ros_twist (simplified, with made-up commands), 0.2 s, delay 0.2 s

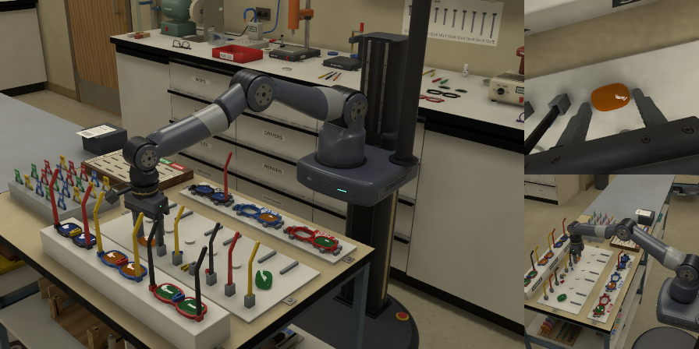R 722 -115 16, -1 0 -100, 6 -100 0, 62. Base. Camera 1452 892 730, -69 -60 -41, -66 75 1

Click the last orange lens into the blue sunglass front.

twist: {linear: {x: -0.001, y: 0.001, z: 0.002}, angular: {x: 0.00, y: 0.00, z: 0.00}}
gripper: {position: 0.046}
cmd_vel: {linear: {x: 0.000, y: 0.000}, angular: {z: 0.00}}
